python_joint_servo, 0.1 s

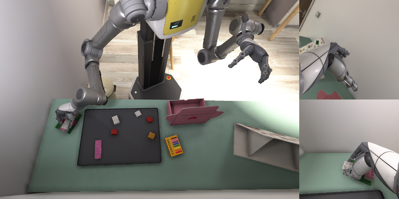R joints -27 34 21 113 -7 -93 133, 247 -741 92, 38 -38 -84, -71 -71 0, 14, tips 15 30 134, 16 71 135, 7 48 68, -11 46 60. L joints 20 -7 2 144 -162 82 -112, 525 15 440, 47 -86 -20, -88 -46 -10, 104, tips 9 10 133, 25 -112 135, 6 -113 135, -11 -113 131. Torso joints 778. Base. Camera 677 -520 943, -38 25 -89, 47 88 5
right.servo_j([-0.463, 0.594, 0.359, 1.976, -0.130, -1.620, 2.315])
right.gripper.move(0.014)
right.move_thumb(0.015, 0.030, 0.134)
right.move_index(0.016, 0.071, 0.135)
right.move_middle(0.007, 0.048, 0.068)
right.move_ring(-0.011, 0.046, 0.060)
left.servo_j([0.354, -0.114, 0.041, 2.513, -2.826, 1.424, -1.961])
left.gripper.move(0.104)
left.move_thumb(0.009, 0.010, 0.133)
left.move_index(0.025, -0.112, 0.135)
left.move_middle(0.006, -0.113, 0.135)
left.move_ring(-0.011, -0.113, 0.131)
torso.move(0.778)
base.move(0.000, 0.000, 0.000)

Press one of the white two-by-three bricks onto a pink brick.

right.servo_j([-0.431, 0.587, 0.389, 1.909, -0.138, -1.659, 2.353])
right.gripper.move(0.000)
right.move_thumb(0.017, 0.064, 0.120)
right.move_index(0.022, 0.037, 0.120)
right.move_middle(0.007, 0.049, 0.068)
right.move_ring(-0.011, 0.045, 0.061)
left.servo_j([0.356, -0.115, 0.043, 2.513, -2.826, 1.428, -1.960])
torso.move(0.777)
